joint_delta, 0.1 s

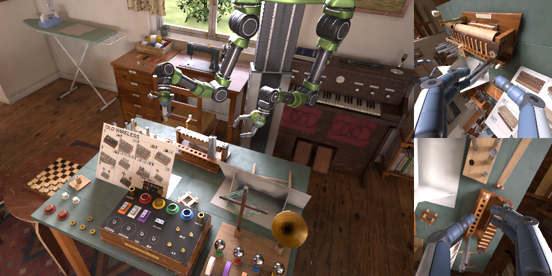R joints 64 13 113 35 -107 131, 298 -596 290, -5 1 -100, -100 -3 5, 27, tips 0 -22 145, 12 21 147, -12 21 147. L joints -54 2 113 -9 -93 -55, 328 -212 241, 7 -76 -64, 46 60 -66, 44, tips 0 31 145, 12 -31 147, -12 -30 147. Torso joints 729. Base. Camera 1479 -376 1133, -77 0 -64, -3 100 3

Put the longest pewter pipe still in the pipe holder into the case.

R565571389509506429501t500499500i500500500m500500500 L500500500500500500499t500500500i500501499m500500500 B500500500
